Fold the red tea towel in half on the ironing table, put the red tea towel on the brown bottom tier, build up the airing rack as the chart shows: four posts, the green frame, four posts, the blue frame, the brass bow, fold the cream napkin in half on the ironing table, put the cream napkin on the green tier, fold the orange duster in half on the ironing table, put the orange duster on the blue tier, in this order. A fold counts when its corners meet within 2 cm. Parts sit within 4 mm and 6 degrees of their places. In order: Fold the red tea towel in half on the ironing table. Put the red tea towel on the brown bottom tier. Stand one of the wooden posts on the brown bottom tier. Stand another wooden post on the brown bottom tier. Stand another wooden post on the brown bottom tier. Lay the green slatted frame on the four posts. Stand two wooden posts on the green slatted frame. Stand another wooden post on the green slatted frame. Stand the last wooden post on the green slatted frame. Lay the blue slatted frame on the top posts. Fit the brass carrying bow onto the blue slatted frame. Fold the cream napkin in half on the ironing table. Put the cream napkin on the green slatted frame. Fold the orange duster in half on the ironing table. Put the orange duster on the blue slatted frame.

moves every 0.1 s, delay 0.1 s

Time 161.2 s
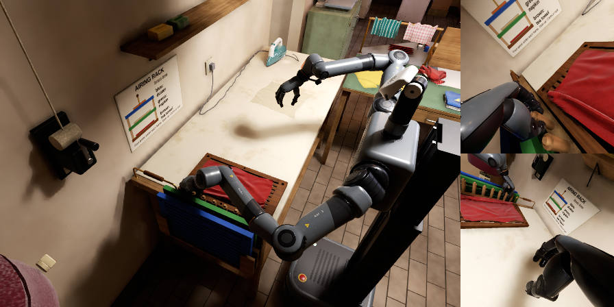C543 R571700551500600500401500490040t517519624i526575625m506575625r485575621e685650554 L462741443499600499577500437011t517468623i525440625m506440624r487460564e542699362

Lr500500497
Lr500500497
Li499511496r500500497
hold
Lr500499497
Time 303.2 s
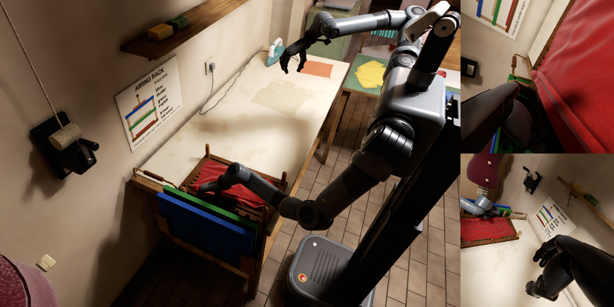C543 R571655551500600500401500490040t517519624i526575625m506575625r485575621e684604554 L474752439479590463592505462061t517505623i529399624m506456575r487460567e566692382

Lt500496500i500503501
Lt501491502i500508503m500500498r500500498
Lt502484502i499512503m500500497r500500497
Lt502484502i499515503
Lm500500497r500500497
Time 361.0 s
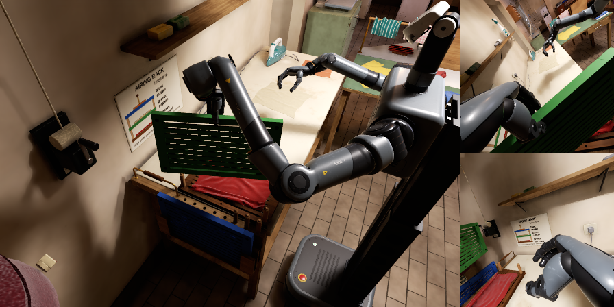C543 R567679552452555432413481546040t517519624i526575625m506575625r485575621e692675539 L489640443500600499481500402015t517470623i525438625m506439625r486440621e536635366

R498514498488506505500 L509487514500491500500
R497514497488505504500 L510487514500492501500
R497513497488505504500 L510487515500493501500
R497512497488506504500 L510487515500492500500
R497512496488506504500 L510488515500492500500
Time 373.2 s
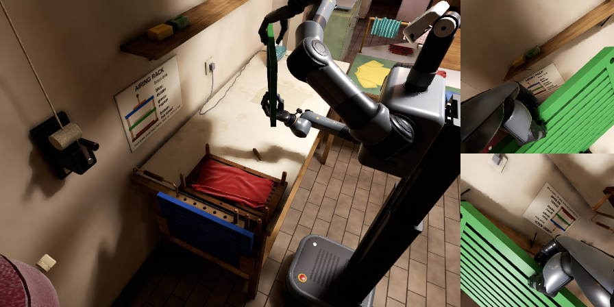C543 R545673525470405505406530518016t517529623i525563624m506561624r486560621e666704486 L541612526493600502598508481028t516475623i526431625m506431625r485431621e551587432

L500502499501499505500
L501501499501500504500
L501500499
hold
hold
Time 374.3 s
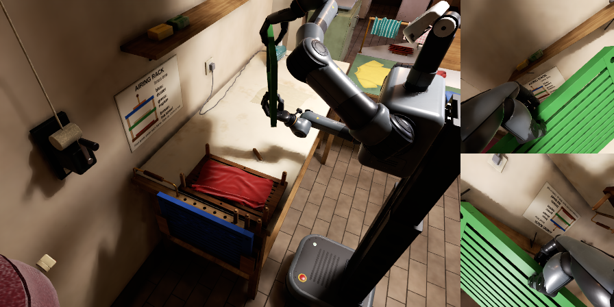C543 R545673525470405505406530518016t517529623i525563624m506561624r486560621e666704486 L541613526486599504597515482022t516472623i526431625m506436625r486437621e551587431

Lt502486496i499509498m500505498
Lt503476491i499514496m500509497r500504498
Lt503474490i499514496m500510496r500505498
hold
R501499500
Lt502476491
hold
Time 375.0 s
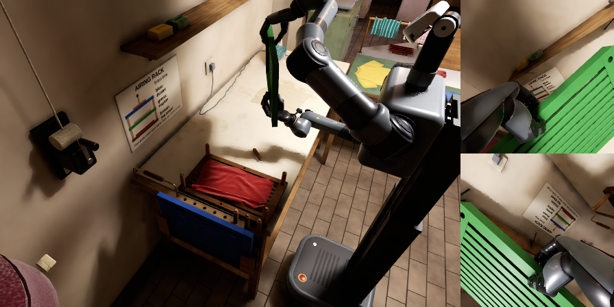C543 R545673525470405505406530518016t517529623i525563624m506561624r486559621e666704486 L541613526486599504597515482017t517469623i525434624m506436624r486438621e551587431

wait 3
Rt503528490i499485495m500492497
hold
hold
R501499500501499499500 L499500499501499500500
R502498501502499497500 L497500497501498498500
R504498502502498496500 L495500496502497497500
R505498502503496495500 L494500495503496496500
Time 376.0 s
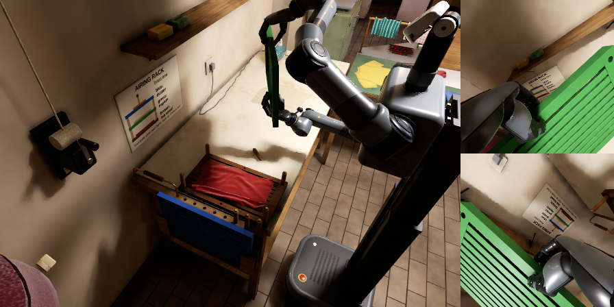C543 R546673526468405503407532517016t518529623i525564624m506561624r486559621e667704487 L540613525488599505598513484017t517469623i525434624m506436624r486438621e550587431

R505498502504496494500 L493501493503496494500
R505497502504496493500 L491501492504495494500
R505497502504495493500e516494522 L490502491504495494500
R505498502504495493500e515494519 L490503490504495493500
R505498502504495493500e515493521 L490504489504495493500
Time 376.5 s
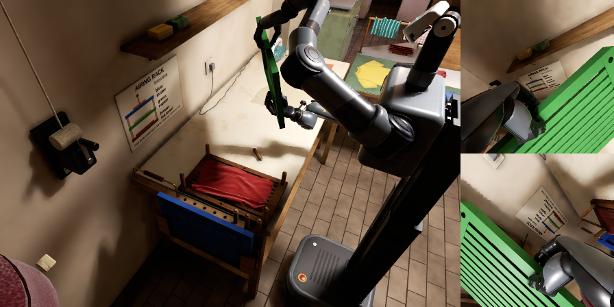C543 R548672527457410494410542512016t518529623i525564624m506561624r486559621e676702499 L535614522499599511600502493017t517469623i525434624m506436624r486438621e546589427

R504498501504495492500e515491524 L489504488504495493500
R504497501505495493500t501527490e514489526 L490504488504495493500
R504497501504495493500e513487529 L490505488504495493500
R503497501504495493500 L490505489504495493500
R502497501504495493500 L490506488504495493500e493505486
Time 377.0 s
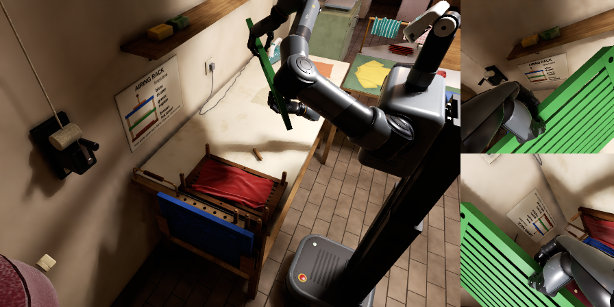C543 R550672527446418483416554507016t517529623i525564624m506561624r486559621e684697512 L530617516512597519599487502017t517469623i525434624m506436624r486438621e541593419

R502497500504495493500e509481531 L490506487504495494500e494504484
R501498499505495493500 L490507486503495494500
R500498498505496492500 L490508485504495493500
R500499498504496492500 L489509485504495493500
R499499497504495493500 L488511484504495493500
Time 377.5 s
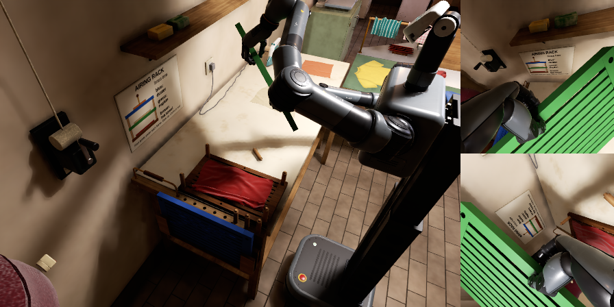C543 R550672527437428471424565504016t517529623i525564624m506561625r486559621e688686529 L524621509523593528596474510017t517469623i525434624m506436624r486438621e537597411

R498500496504494493500 L489511483504495493500
R498500496505495493500 L489512482503495493500
R498500495505495493500 L489513482503495493500
R497500495504495493500 L490513483504495493500
R496501494504495493500 L490513483504495494500
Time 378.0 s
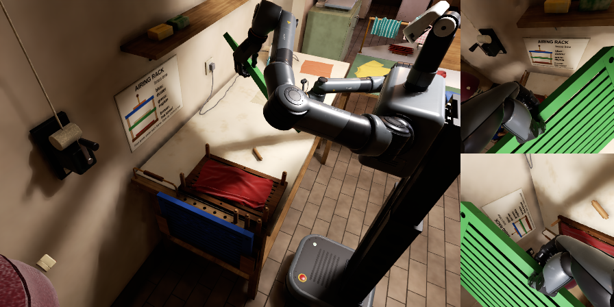C543 R549673524431439460433574503016t517529623i525564624m506561625r486559621e687671545 L518627500532587538590460516017t517469623i525434624m506436624r486438621e533603400

R496501494504495493500 L490514483503496494500
R496500494504496493500 L491514483503496494500e500506479
R495501494504496493500 L491514483504495494500
R495501494504495494500 L492515482503495494500
R495501493504495494500 L492515483503496494500
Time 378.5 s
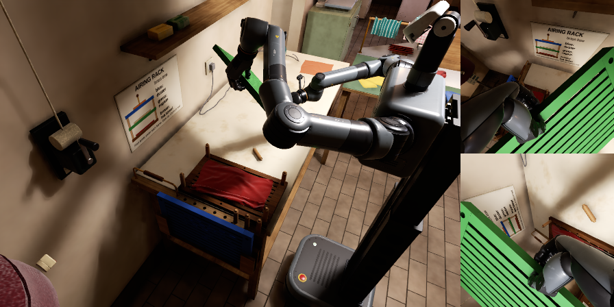C543 R546675521428452450443582503016t517529623i525564624m506561625r486559621e681654556 L512635491539579547583448520017t517469623i525434624m506436624r486438621e532608388

R495502493504496493500 L492516484504496494500
R495502493504496493500 L492517483503496494500
R494502494504495494500 L493516483503496494500
R494503493504495494500 L493516484503496494500
R494503492504496494500 L493517484503496495500
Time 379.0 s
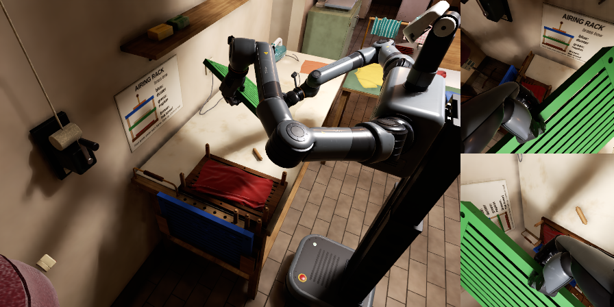C543 R543677518428463441453588503016t517529623i525564624m506561625r486559621e672640562 L507644483544571555574437523017t517469623i525434624m506436624r486438621e533613377

R494503492504496495500 L493517484503496495500t501476491i499514496m500509497r500506498
R494504492504496495500 L494517484503496495500
R493505492504497494500 L494517485502496495500
R493505493504497494500 L494517485502497495500
R493505492503496495500 L494517485503497495500
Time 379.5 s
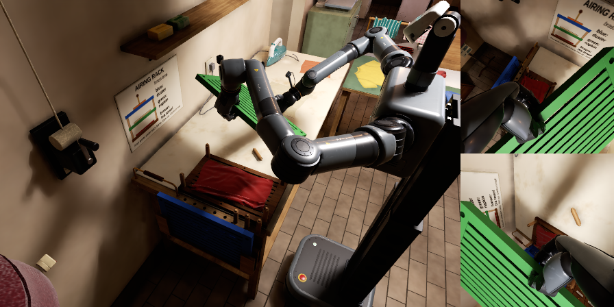C543 R539680514429476434463592507016t517529623i525564624m506561625r486559621e658625564 L503654473547562562564427524017t516469623i525434624m506436625r486438621e536618367

R493506492503496495500 L494517485503496496500
R493506492503496495500 L495517485502496496500
R493506492503497495500 L495517485502497495500
R493506491503497495500 L495518485502497495500
R492507492504496495500 L495518485503496496500
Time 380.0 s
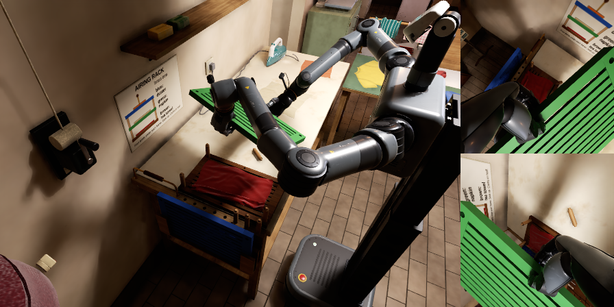C543 R535684509431486429471595509016t517529623i525564624m506561625r486559621e647618563 L499664466549554568555420524017t516469623i525434624m506436625r486438621e539621360

R492507492504496495500 L495518485503496496500
R492506493503497495500 L496518486502497495500e505502492
R493507492503497494500 L496518487502497495500e504501494
R493507493503497494500 L496519487502497496500
R492507493503496495500 L496520486502496496500
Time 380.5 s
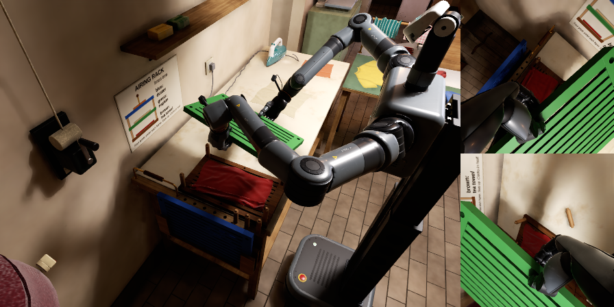C543 R531689505435496424480597513016t517529623i525564624m506561625r486560621e636613560 L497674458549546574546414523017t516469623i525434624m506436625r486438621e542622356

R492507493504496495500 L496520486503496495500
R493508492504497495500e483497493 L496519487503497495500
R493509492503497495500e485500494 L496519487502497496500
R493511492502497496500 L497519487501497497500
R492511493502498497500 L497519488501497497500
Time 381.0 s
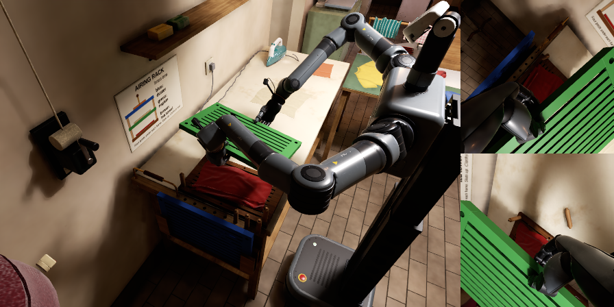C543 R527694501440505420487598516016t517529623i525564625m506561625r486560621e628612557 L494684452548538579538410521017t516469623i525434624m506436625r486438621e543625353

R493512492502498496500 L496520488502498497500
R493512491503498496500 L496520488502498497500
R493513491503498497500 L497520488501498497500
R493513492502498497500 L497520488501498497500t503477492
R494513493502498497500 L497520489501498497500
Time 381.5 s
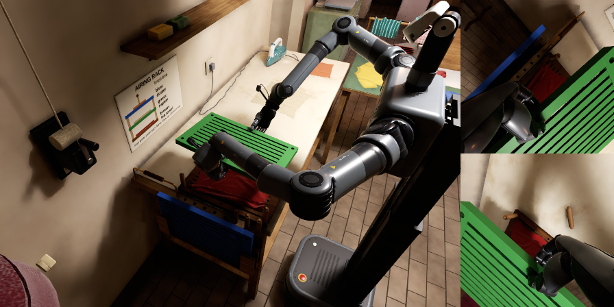C543 R522702496445513418493598520016t517529623i525564625m506561625r486560621e617615552 L492696445546532583530407519017t516469623i525434624m506436625r486438621e544630352

R494513493502498497500 L498520491501498497500
R494513494502498497500 L498521491502497497500
R494513494503498497500 L498522491502497497500
R495514495503498496500 L499522492501498497500
R496515496502498497500 L500521493501498498500
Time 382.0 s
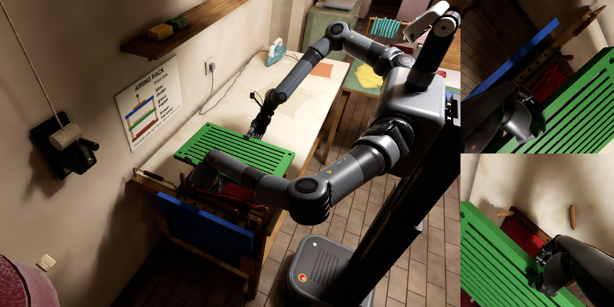C543 R519709493449518416497597523016t517529623i525564625m506561625r486560621e611618549 L490707441545526586524404517017t516469623i525434624m506437625r486438621e544635353

R497517497 L500520495e499507503
R499517498 L500519497e497507505
R500516498 L500516498499500500500
R500513498 L500513498
R500508499t501526490i499484494m500492497r500494497 L500509499
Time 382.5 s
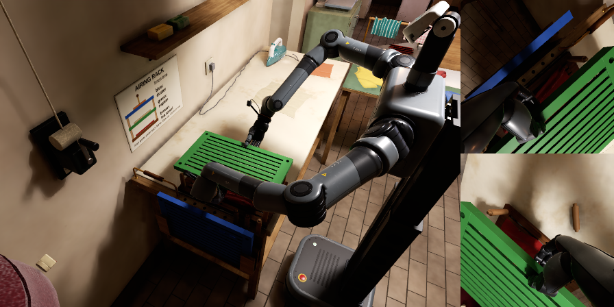C543 R518719492450520416499597524016t517529623i525564625m506561625r486560621e607625546 L490717439544525586522404517017t517469623i525434624m506437625r486438621e543640355

R501506500 L501506499
R501503500
hold
L500499500
hold
hold
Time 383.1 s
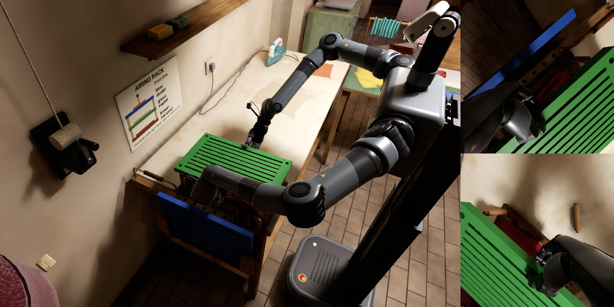C543 R518721492450520416499597524016t517529623i525564624m506561625r486559621e607627546 L489720439544525586522404517017t517469623i525434624m506437625r486438621e543642356

hold
R500500500 L501501500
R501502500 L501502500
R501504500 L501504500
R500505501 L500505500
R500506501 L500506501
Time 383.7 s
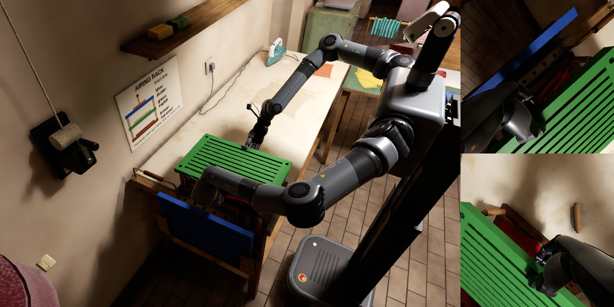C543 R518723492450520416499597524016t517529623i525564624m506561625r486559621e607629546 L489722439544525586522404517017t517469623i525434624m506437625r486438621e542643356

R501507501 L501507501
R501507501 L501507501
R500506501 L500506500500500501500
R500505500501499500500 L500505500
R501505500 L501505500
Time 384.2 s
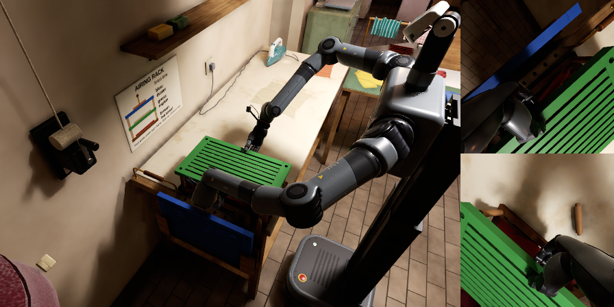C543 R518727492450520416499597524016t517529623i525564624m506561625r486560621e606632545 L489725439543525587523404516017t517469623i525434624m506437625r486438621e542645357

R500503501 L501503500
R500501501 L501501500
R501500500 L500500500
hold
hold
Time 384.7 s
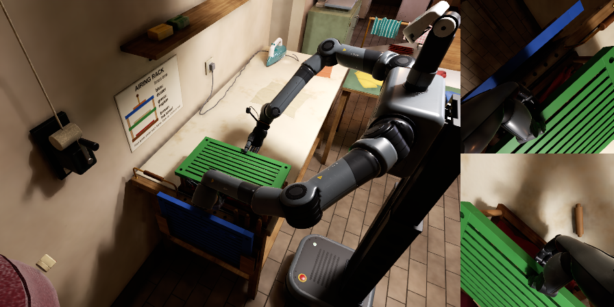C543 R518728492450521416499597524016t517529623i525564624m506561625r486560621e606633545 L489727439544525587523404516017t517469623i525434624m506437625r486438621e542646358

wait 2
R500500500 L501500500
R500501500 L501501500
R501501500 L501502500
R501501500
R501501500 L500501500
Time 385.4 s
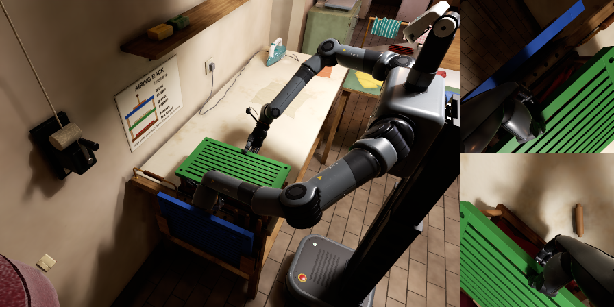C543 R518728492450521416499597524016t517529623i525564624m506561625r486560621e606634545 L489727439543525587523404516017t517469623i525434624m506437625r486438621e542646358

R501501500
R500501500 L501501500
R500501500 L501501500
R501501500 L501501500
L501501500
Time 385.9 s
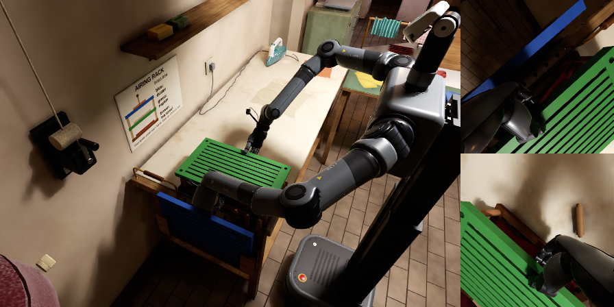C543 R518729492451521416499597524016t517529623i525564624m506561625r486560621e606635545 L489728439543525587523404516017t517469623i525434624m506437625r486438621e542647358

R500501500 L501501500
R500501500 L500501500
R500501500 L500501500
L501501500
R501501500 L501501500
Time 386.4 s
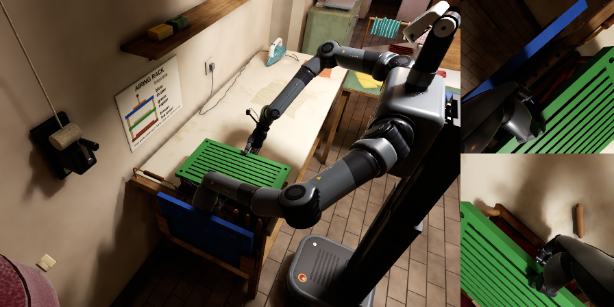C543 R518730492450521416499597524016t517529623i525564624m506561625r486560621e606636545 L489729439543525587523404516017t517469623i525434624m506437625r486438621e542648359

R501501500
L500501500
R500501500
L500501500
R501501500 L501501499
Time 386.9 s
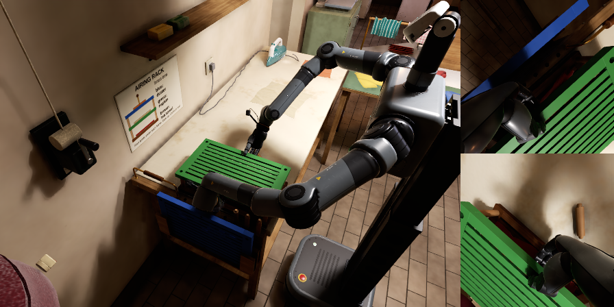C543 R518731492450521416499597524016t517529623i525563624m506561625r486560621e606637545 L489730439543525587523404516017t516469623i525435624m506437625r486438621e542648359

R501502500 L501502499
R501503500t501526491r500495498
R500499500 L500500500500500500500
Lt502476491m500507498r500506497
hold
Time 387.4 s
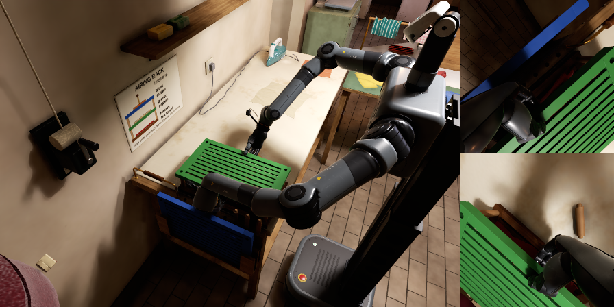C543 R518731492450521416499597524016t517529623i525563624m506561625r486559620e606637545 L489730439543524587523404516017t517470623i525435624m506437625r486439621e542649359

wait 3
R500500500t501519494i499489496m500495498r500497499 Lt501483495i500509497m500505498r500504499
R501500500500500501500t500506499i500497499m500498500r500499500 Lt500495499i500503500m500502500r500501500
Rt500499500i500501500m500501500r500501500 Lt500501500i500499500m500499500r500499500
R500500500500500500500t500499500i500501500m500501500r500501500 Lt500501500i500499500m500498500r500499500
Rt500498500i500502500m500502500r500502500 Lt500501500i500498500m500498500r500498500
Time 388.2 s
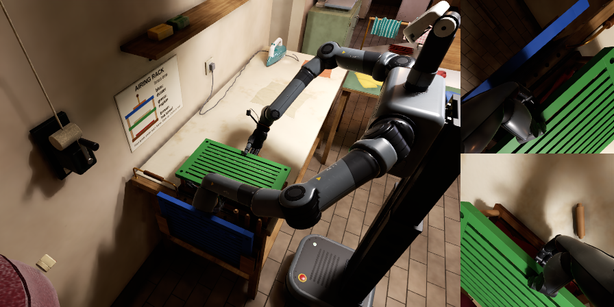C543 R518731492450520416498597524020t517527624i525565624m506562625r486560621e607637545 L489730439543525587523404516020t517472623i525434625m506436626r486438621e542648359

Rt500498500i500502500m500502500r500503500 Lt500502500i500498500m500497500r500497500
Rt500494500i501506500m500508500r499509500 Lt500506500i501493500m500492500r499492500
Rt500493499i501508500m500510499r499509500 Lt500507500m500493499r499492500
Rt500495500i501506500r499509500 Lt500505500i500496500
Rt500498500i500502500m500504500 Li500501500
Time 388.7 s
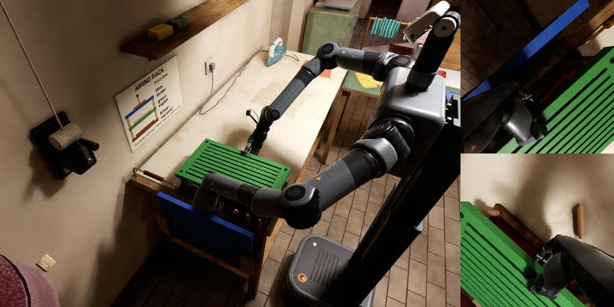C543 R518731492450520416498597524031t517522624i526570624m506569625r486568621e607637545 L490730439543525587523404516032t516477623i526428624m506429625r485431621e542648359

Lr500499500
Li500501500
hold
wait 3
R502500503 L499499497
R504500506 L497499494
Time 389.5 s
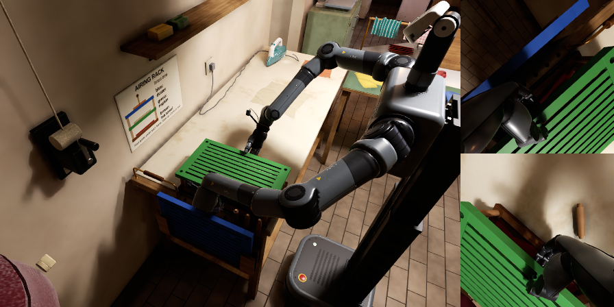C543 R518731493450520416498597524036t517520624i526573624m506573625r485573621e607637545 L489730439543525587523404516035t516479623i526428624m506428625r485428621e542648359

R504500507 L497500493
R504499507 L497500494
R504499507 L497499494499500500500
R504500508 L497498494498500501500
R504499507 L497498494498500501500
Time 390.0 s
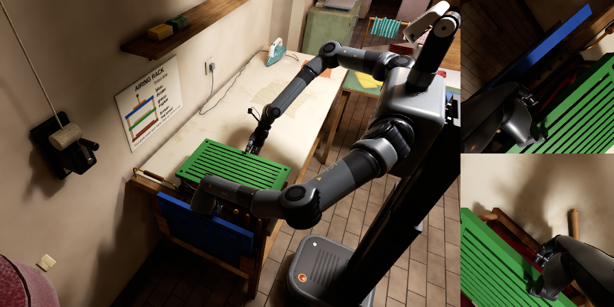C543 R520731497450520416498597524036t517520624i526573624m506573625r485573621e610637548 L487730435543526586523404517035t516479623i526428624m506428625r485428621e542648358

R504498507 L497498494498500501500
R504498507 L497498494498500501500
R504499506 L497498495498500501500
R502499504 L498499497
R501500502
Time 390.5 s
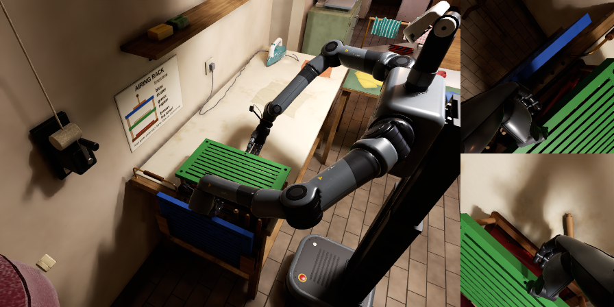C543 R522730500450520416498597524036t517520624i526573624m506573625r485573621e612637550 L486729433543530585525405520035t516479623i526428624m506428625r485428621e542647358

L500500499
hold
hold
Lm500501500
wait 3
R502497503 L499493498
R504494508 L497484496m500499500
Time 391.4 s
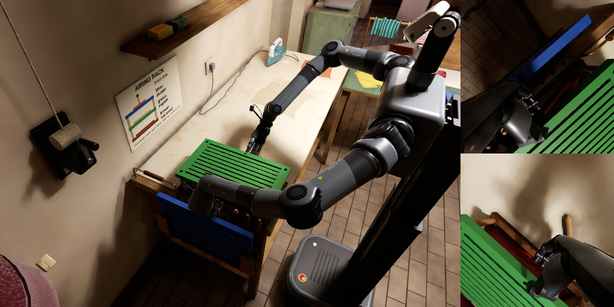C543 R522730501450520416498597524036t517520624i526573624m506573625r485573621e613637550 L485728432543530585525405521034t516479623i526428624m506429624r485428621e542646357

R506491512501498501500 L497476495499502502500
R508490514503496502500 L498473495499503503500
R508490515506492504500 L497475495498505505500
R507491514508489506500 L497479496497508507500
R506492512508487507500 L498482497497509508500
